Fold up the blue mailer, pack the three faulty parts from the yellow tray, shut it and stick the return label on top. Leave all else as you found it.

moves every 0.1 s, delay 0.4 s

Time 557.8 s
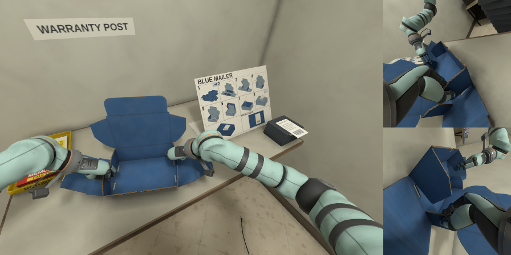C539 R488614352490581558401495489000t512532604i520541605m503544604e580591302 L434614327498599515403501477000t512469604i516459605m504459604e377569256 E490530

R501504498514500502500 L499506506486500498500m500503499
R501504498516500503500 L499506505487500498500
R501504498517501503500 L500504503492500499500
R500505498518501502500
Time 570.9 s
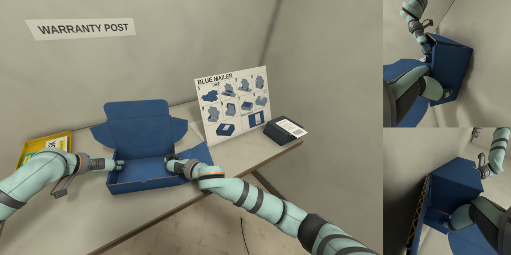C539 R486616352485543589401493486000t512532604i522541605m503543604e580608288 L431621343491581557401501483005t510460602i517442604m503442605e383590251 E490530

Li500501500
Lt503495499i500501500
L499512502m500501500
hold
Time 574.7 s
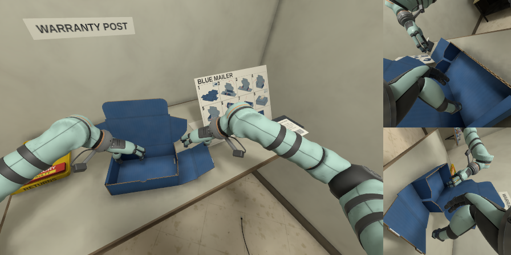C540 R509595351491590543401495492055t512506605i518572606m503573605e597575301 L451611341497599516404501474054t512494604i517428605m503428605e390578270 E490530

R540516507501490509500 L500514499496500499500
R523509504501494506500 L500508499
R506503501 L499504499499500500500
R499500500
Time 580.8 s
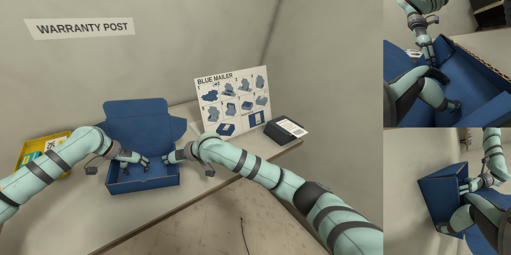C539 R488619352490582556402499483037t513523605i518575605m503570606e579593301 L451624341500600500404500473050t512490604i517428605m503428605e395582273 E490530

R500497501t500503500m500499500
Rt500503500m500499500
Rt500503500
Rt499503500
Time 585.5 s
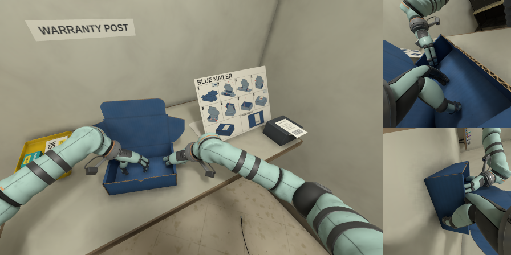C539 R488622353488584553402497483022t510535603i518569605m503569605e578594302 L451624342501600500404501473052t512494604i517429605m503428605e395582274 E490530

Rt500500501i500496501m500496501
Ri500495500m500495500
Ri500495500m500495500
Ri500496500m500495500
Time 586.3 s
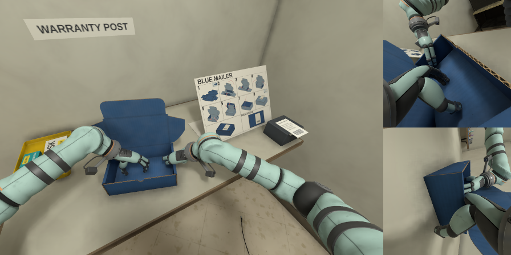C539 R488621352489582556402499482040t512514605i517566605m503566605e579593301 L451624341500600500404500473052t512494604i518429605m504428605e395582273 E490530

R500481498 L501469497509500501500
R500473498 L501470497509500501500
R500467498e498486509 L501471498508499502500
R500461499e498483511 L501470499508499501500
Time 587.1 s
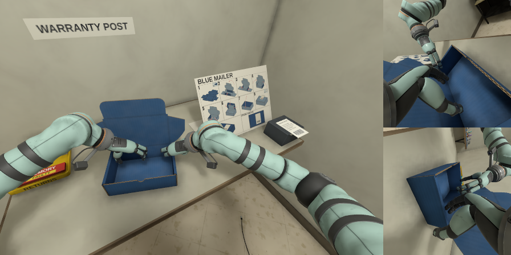C540 R488604352490582557402500482048t512509605i518570605m503570605e579585305 L452603341496597522404502472062t512498604i518423605m504423605e388574269 E490530

hold
L500499499
R501499499
L500498498
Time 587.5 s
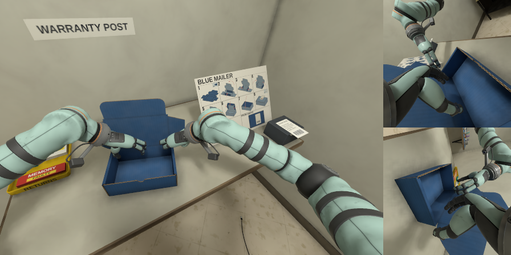C540 R488599352490582557402500482048t512509605i518570605m503570605e579583307 L452599341495597525404503472062t512498604i518423605m504423605e388573269 E490530

R502499498 L500498497
hold
hold
R501497496 L501498497t500499500i500501500m500501500
R505491479 L502492485t500501500i500499500m500500501
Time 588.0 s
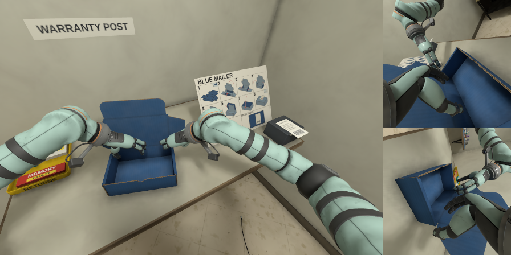C540 R488599352490582557402500482048t512509605i518570605m503570605e580583306 L452599340495597525404503472062t512498604i518423605m504423605e387572269 E490530

R510485462499502500500 L503486472500498500500
R518485460497505501500 L501485469499495499500i500499500e487495487
R527488468495510502500 L497487474498492498500
R536492482491515503500 L492491481497488498500
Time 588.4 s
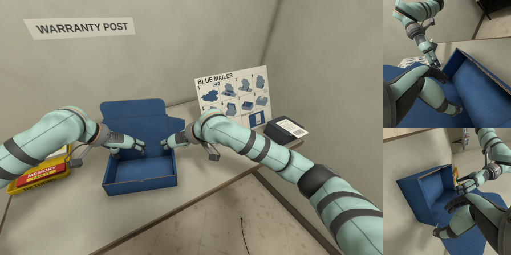C540 R490597345490582557401500483048t512509605i518570605m503570605e582582305 L452597336495597525404503472062t512498604i518423605m504423605e386571267 E490530

R543495494489519504500 L487493487496485497500
R547498498488522505500e535493478 L484495489495483497500
R549498499488523505500 L483496490495482497500
R549497500488523505500 L483496490496482497500
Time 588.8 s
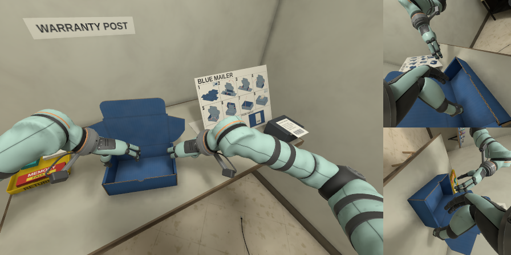C540 R501593335495586552400496497048t512509605i518570605m503570605e594579302 L450592327494597523408504460063t512499604i518423605m504423606e380568261 E490530

R549498500487524505500 L483496490496481497500
R549498500488523505500 L482496491496481497500
R550498500488523505500e529479469 L482496491495481497500
R550498500488523504500 L482496490495481497500
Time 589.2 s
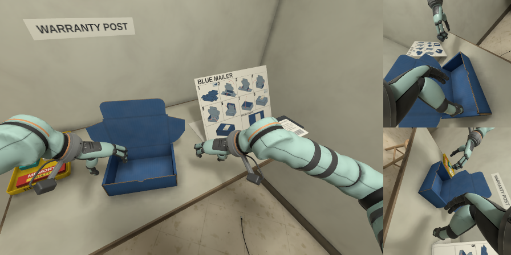C540 R522592334502593536406490532048t512509605i518570605m503570605e610574291 L443591322494599514423505437063t512499604i518423605m504423606e374563253 E490530

R549498501488523504500 L482496490496482496500
R550497501488523505500 L482496490496482496500
R547498500489522504500e515471470 L483497491496482497500
R528498499493513502500 L490498494497489499500
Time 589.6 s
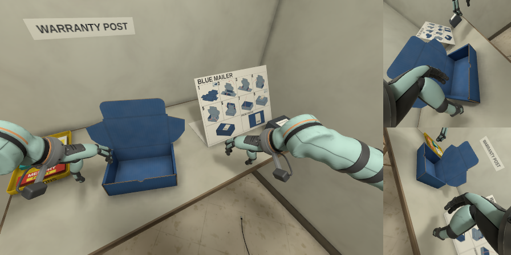C540 R547592334504599514427493568048t512509605i518570605m503570605e623563277 L434590318497600505448503415063t512499604i518423605m504423606e370557246 E490530

R509499499498504500500
L499499500
hold
hold
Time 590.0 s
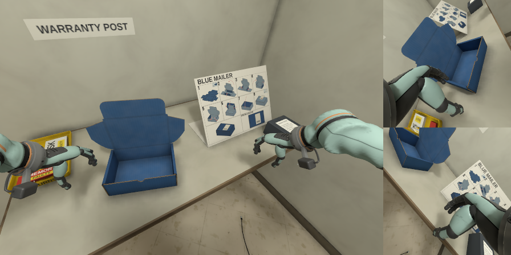C539 R561592334499600500446500584048t512509605i518570605m503570605e629552266 L428589315500600500466500406063t512499604i518423605m504423606e368553241 E490530

hold
R500497497
hold
hold
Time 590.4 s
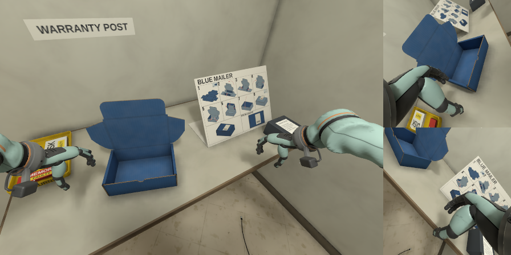C539 R562592334500600500446500584048t512509605i518570605m503570605e630551265 L428589315500600500466500406063t512499604i518423605m504423606e368552240 E490530

hold
B500503499
L500498498 B500512497
B500525493
B500538489
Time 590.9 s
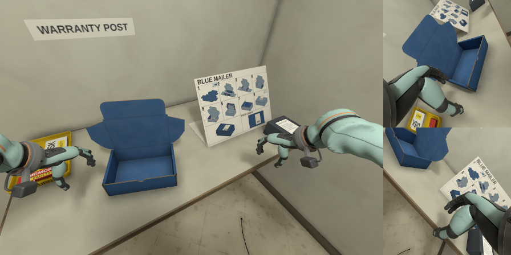C539 R562592334500600500446500584048t512509605i518570605m503570605e630551265 L428589315500600500466500406063t512499604i518423605m504423606e368552241 E490530

B500548487
B501556485
B501560483
B501560483
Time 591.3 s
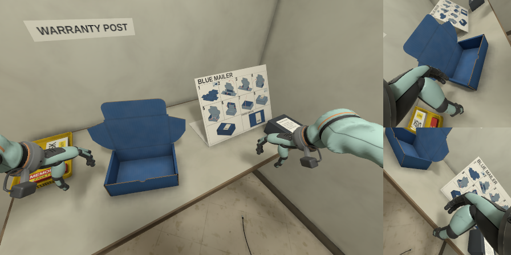C540 R561592334500600500446500584048t512509605i518570605m503570605e627551265 L427589315499600500466500406063t512499604i518423605m504423606e365552239 E490530

B501558484
B501554485
B500546487
B500535491
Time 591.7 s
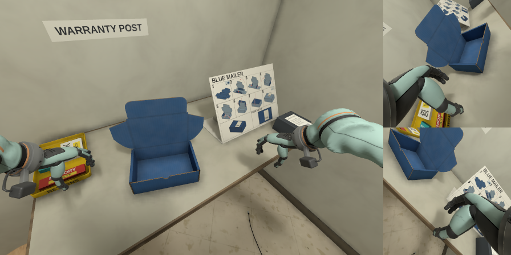C539 R562592334500600500446500584048t512509605i518570605m503570605e630551266 L428589315500600500466500406063t512499604i518423605m504423606e369552241 E490530

B500523494
hold
hold
hold
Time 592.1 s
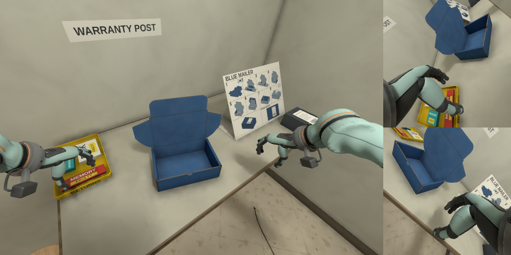C539 R562591334501600500446500584048t512509605i518570605m503570605e630551265 L429590315500600500466500406063t512499604i518423605m504423606e368552241 E490530

hold
hold
hold
hold
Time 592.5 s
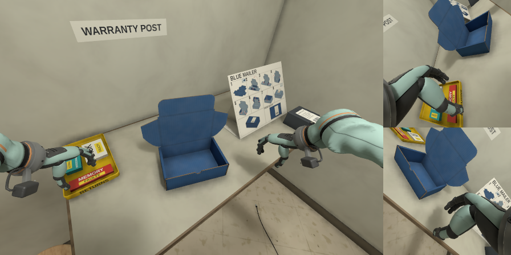C539 R562592334500600500446500584048t512509605i518570605m503570605e630551265 L429589315500600500466500406063t512499604i518423605m504423606e368552241 E490530

hold
hold
E507500
E528500
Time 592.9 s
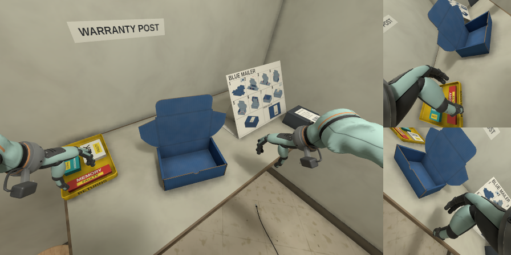C539 R562592334500600500446500584048t512509605i518570605m503570605e630551265 L428589315500600500466500406063t512499604i518423605m504423606e368552241 E490530

E554500
E569500
E562500
hold
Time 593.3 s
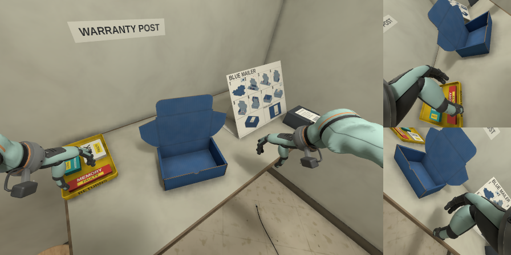C540 R565592332500600500449500586048t512509605i518570605m503570605e631551261 L431589317500600500463500407063t512499604i518423605m504423606e368552245 E492530

hold
hold
hold
hold
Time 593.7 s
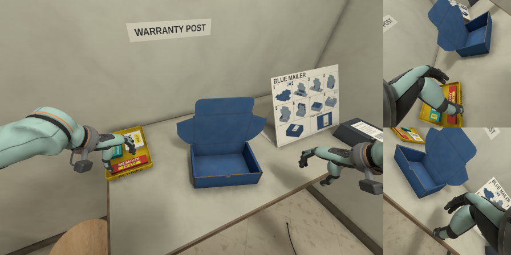C540 R587592313500600500471500596048t512509605i518570605m503570605e634551229 L453589331500600500442500419063t512499604i518423605m504423606e375552276 E506530

hold
hold
L496508511500486500500
L492517523500473500500
L492520527500469500500
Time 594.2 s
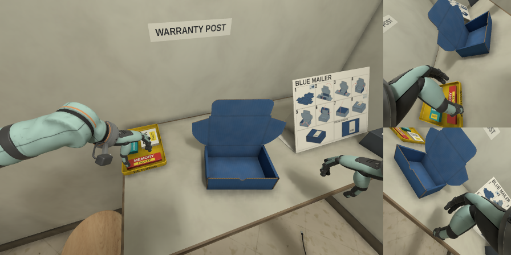C540 R590592310500600500475500597048t512509605i518570605m503570605e634551224 L457589333500600500439500421063t512499604i518423605m504423606e377552280 E508530

L492520527501468500500
L492520526501467500500
L492519526501468500500
L491519527501468501500
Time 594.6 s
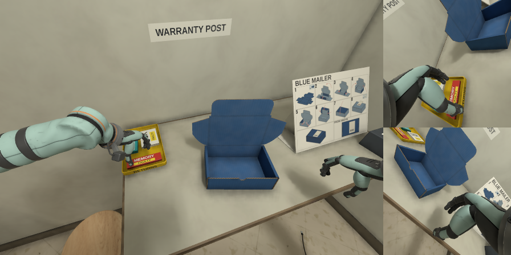C540 R590592310500600500475500597048t512509605i518570605m503570605e634551224 L455596341500600499467499406063t512499604i518423605m504423606e380556285 E508530

L492518525501470501500
L495511515501481500500
L498503504501493500500
hold
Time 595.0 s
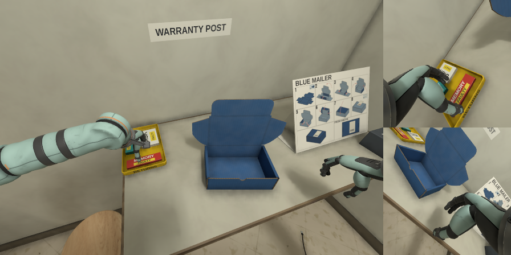C540 R590592310500600500475500597048t512509605i518570605m503570605e634551224 L451605353500600499516499401063t512499604i518423605m504423606e389563293 E508530

hold
hold
hold
hold
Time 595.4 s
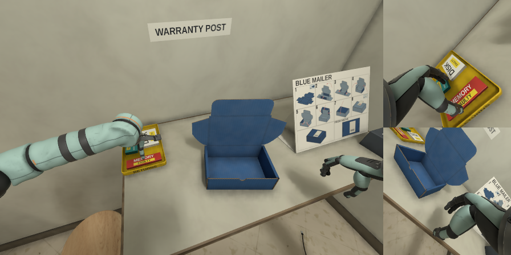C540 R590592310500600500475500597048t512509605i518570605m503570605e634551223 L450608357500600500532500405063t512499604i518423605m504423606e392565296 E508530

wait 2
L498508499t500493500i500505500m500505499
L498518499
L497520499i500505500m500505500
L498518500t500494500i500505500m500505500
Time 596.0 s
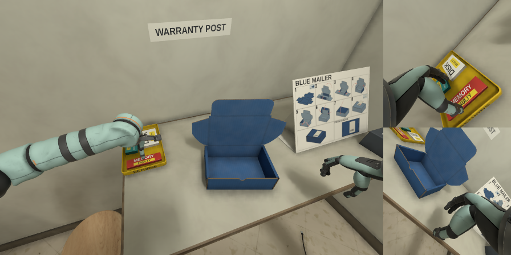C540 R590592310500600500475500597048t512509605i518570605m503570605e634551223 L450608357500600500532500405063t512499604i518423605m504423606e392565296 E508530

L499516499t500495500i500505500m500505500
L499514499t500495500i500505500m500505500
L499511499t500496500i500505500m500505500
L500507499t500496500i500505500m500505500
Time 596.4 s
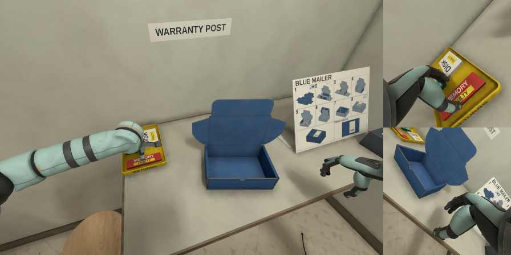C540 R590592310500600500475500597048t512509605i518570605m503570605e634551223 L449617357500600500532500405051t512492604i518428605m504429605e392569295 E508530

L500504499t500496500i500505500m500505500
Lt500496500i500505500m500505500
L499500499t501500500i500501500m499500500
Lt501493499i500504499m500502499
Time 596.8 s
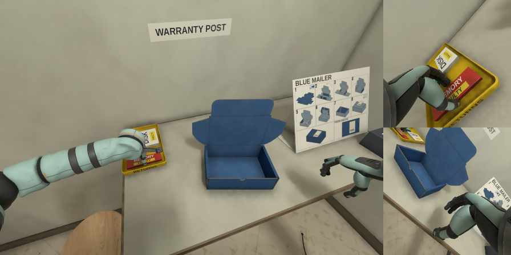C540 R590592310500600500475500597048t512509605i518570605m503570605e634551223 L449622357500600500532500405039t512487604i518434605m504435605e393572294 E508530

Lt501485498i500508499m500504499
Lt501480496i500511497m500506498
L500495499i500511498
L500491499t501481496i500513498m500508499
L499485499
L499480499
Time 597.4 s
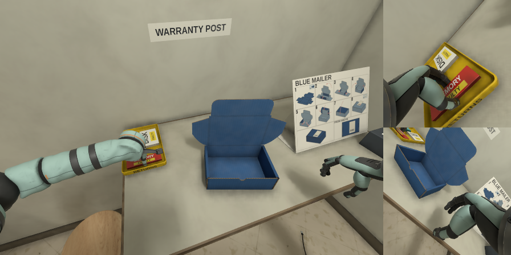C540 R590592310500600500475500597048t512509605i518570605m503570605e634551224 L449623357500600500532500405035t513485604i518437605m503437605e393573294 E508530

L500475499i499512497
L500474499
L500482499
hold
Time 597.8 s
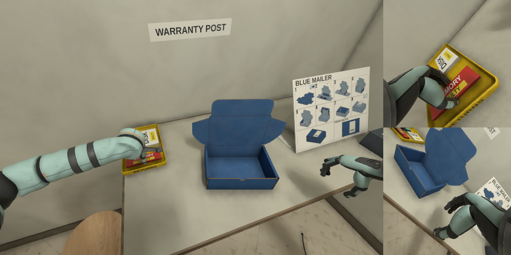C540 R590592310500600500475500597048t512509605i518570605m503570605e634551223 L449618357500600500532500405034t513485604i518438606m503437606e392570294 E508530

hold
hold
hold
hold
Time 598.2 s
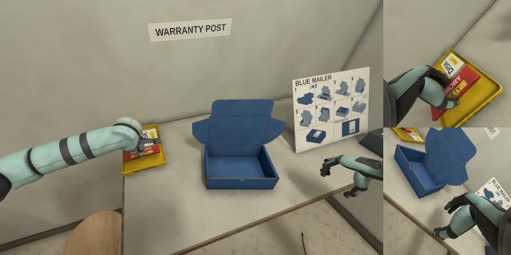C540 R590592310500600500475500597048t512509605i518570605m503570605e634551224 L449611357500600500532500405034t513485604i517438605m503438606e392567295 E508530

L499499500
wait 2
L500498499
hold
L501496499500501500500
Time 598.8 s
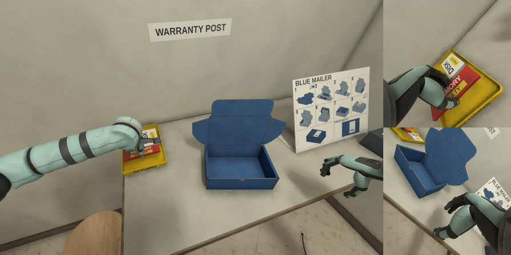C540 R590592310500600500475500597048t512509605i518570605m503570605e634551223 L449611357500600500532500405034t513485604i517438605m503438606e392567295 E508530

L506482498500502500500
L512468497500502500500
L524469494500504500500
L536477491500507500500
L543486486500509500500
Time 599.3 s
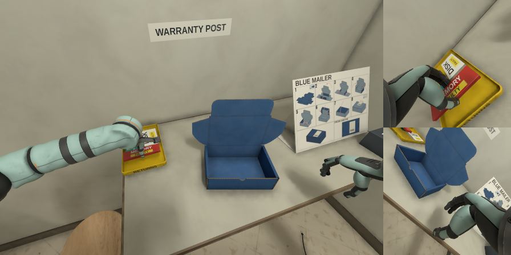C540 R590592310500600500475500597048t512509605i518570605m503570605e634551223 L451606357500600500530500405034t513485604i517438605m503438606e392565296 E508530

L545493480500509500500
L544497474500508500500
L543498471500508500500
L544498475500509499500
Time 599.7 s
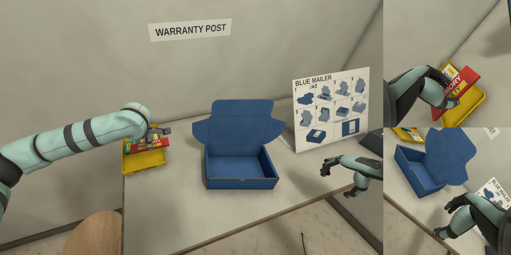C540 R590592310500600500475500597048t512509605i518570605m503570605e634551224 L464598353500600500521500402034t513485604i517438605m503438606e400562302 E508530

L546498482499510499500
L549499489499510500500
L551499495500510500500
L552498498500510499500
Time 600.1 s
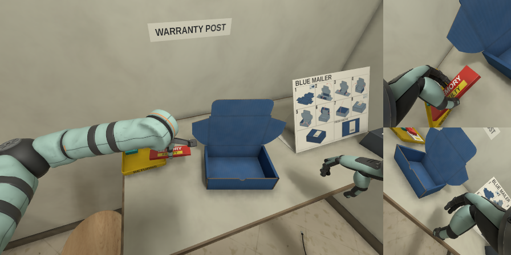C540 R590592310500600500475500597048t512509605i518570605m503570605e634551224 L487597342500600500506500400034t513485604i517438605m503438606e412562309 E508530

L552499498500510499500e545510504
L551500500501511499500
L550502503501511499500
L549508507500510499500
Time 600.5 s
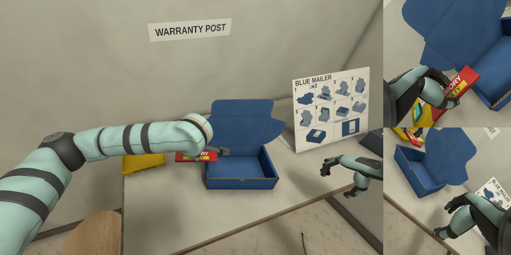C540 R590592310500600500475500597048t512509605i518570605m503570605e633551223 L510597340499600499491499400034t513485604i517438605m503438606e431563314 E508530

L544511510500508499500
L525507507501505499500
L506502503
hold
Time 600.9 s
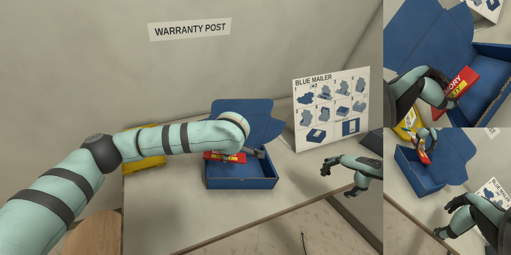C540 R590592310500600500475500597048t512509605i518570605m503570605e633551223 L533600342499600499476499403034t513485604i517438605m503438606e451566313 E508530

Lt500480495m501507497
L499498499
hold
L499509499
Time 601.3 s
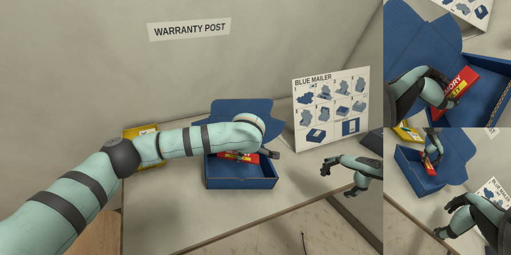C540 R590592310500600500475500597048t512509605i518570605m503570605e633551223 L537602343499600500473500404034t513485604i517438605m503438606e456567312 E508530

L499529499
L499538500
L498536500
L498528499
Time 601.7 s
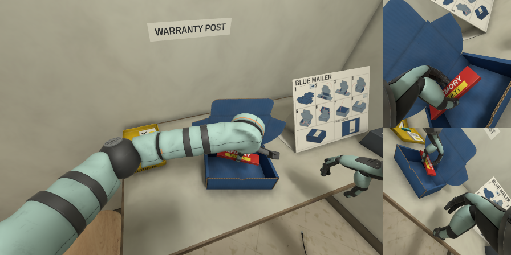C540 R590592310500600500475500597048t512509605i518570605m503570605e633551223 L537606343499600500473500404034t511484604i518438605m504437605e456568311 E508530

L499520498t502481496
L499512498
hold
hold
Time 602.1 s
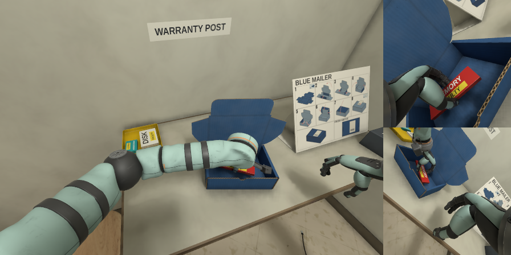C540 R590592310500600500475500597048t512509605i518570605m503570605e633551223 L537620343499600500473500404034t511484604i518438605m504437605e456576309 E508530

L499499500
hold
hold
Lt501490498i500506499m500504499
L499498499t500499500i500500501m500501500
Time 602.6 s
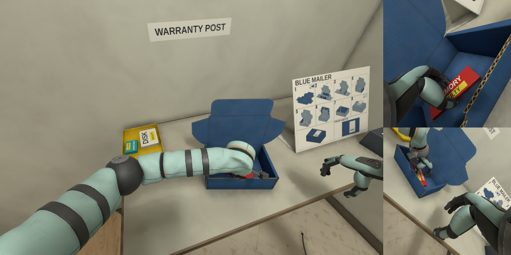C540 R590592310500600500475500597048t512509605i518570605m503570605e633551224 L537623343500600500473500404034t511485604i518438605m504438605e456578308 E508530

Lt500501500i500499500m500499500
Lt500501500i500498500m500498500
Lt500502500m500498500
Lt500502500i500497500m500497500
Lt501508500i500492500m500492500
Lt501512500i500487500m500487500
Lt501516500i500483500m500483500
Lt501517499i500484500m500482500
hold
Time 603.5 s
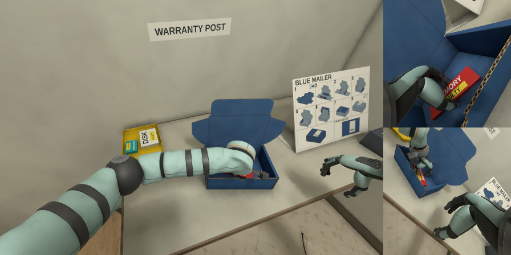C540 R590592310500600500475500597048t512509605i518570605m503570605e633551223 L537623343500600500473500404044t511489604i518434605m504433605e456578308 E508530

Li500493499
hold
hold
hold
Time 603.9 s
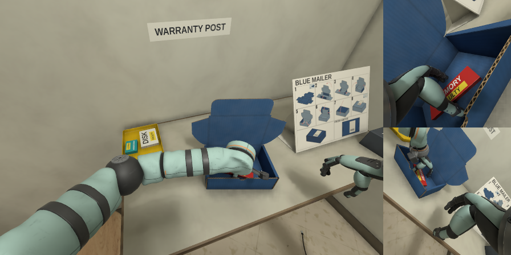C540 R590592310500600500475500597048t512509605i518570605m503570605e633551223 L537623343500600500473500404081t513508604i518414605m504413605e456578308 E508530

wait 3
L499494499
L499488499
L498479500
L499469499e500483506
L497463498
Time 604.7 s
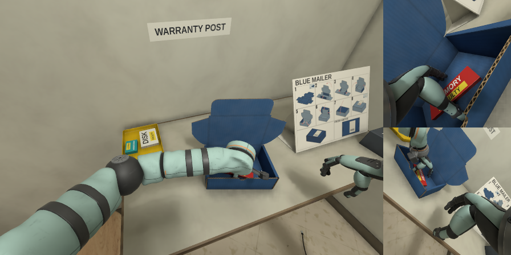C540 R590592310500600500475500597048t512509605i518570605m503570605e633551223 L537623343500600500473500404081t513510603i518413605m504411605e456578308 E508530

L492462496
L484465494500498500500
L473472492500496500500
L463480492499495500500
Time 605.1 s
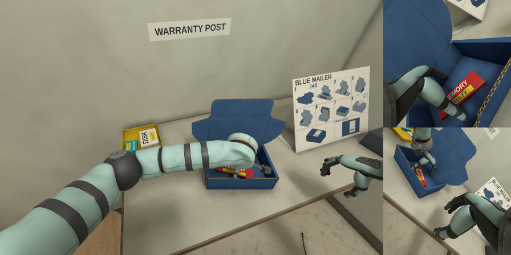C540 R590592310500600500475500597048t512509605i518570605m503570605e633551223 L537612343500600500473500404081t513510603i518413605m504411605e456572310 E508530

L455488494499493500500
L450494496500492500500
L448498498500493501500
L447499499499493501500
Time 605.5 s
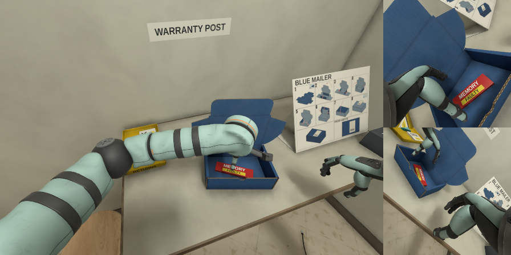C540 R590592310500600500475500597048t512509605i518570605m503570605e633551223 L528599341500600500477500403081t513510603i518413605m504411605e446567313 E508530

L448499500499492501500
L449499503500492501500
L450500507499493500500
L453500513499493500500
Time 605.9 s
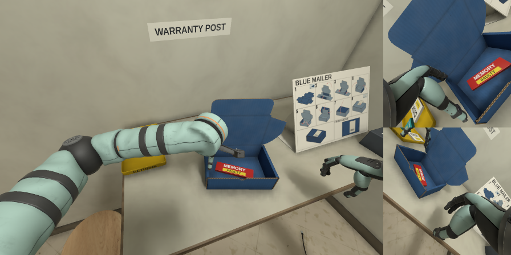C540 R590592310500600500475500597048t512509605i518570605m503570605e633551223 L507597339500600501487501401081t513510603i518413605m504411605e427566312 E508530

L456499521500493501500
L459499528500494501500
L461499532500494500500
L462499533500494500500
